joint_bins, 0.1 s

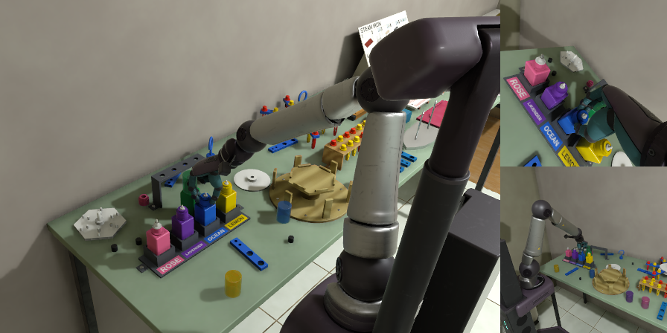R joints 47 23 43 111 12 20 -42, 532 -10 109, 0 1 -100, 93 38 0, 22, tips 15 27 124, 24 64 126, 6 64 125, -10 42 57, -22 41 52. Torso joints 606. Base. Camera -188 667 880, 54 -63 -56, -74 -67 5

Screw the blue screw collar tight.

127 128 128 128 128 128 129 20 126 121 130 128 131 129 128 131 129 128 128 128 128 128 128 128 128 128 128
